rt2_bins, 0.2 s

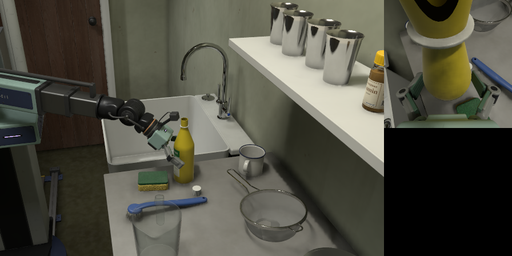R 433 691 86, 39 69 -60, 87 -49 0, 96. Base. Camera 1453 413 770, -84 24 -48, 27 96 2

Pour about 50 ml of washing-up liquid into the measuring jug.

0 128 128 128 128 128 128 0 128 128 128
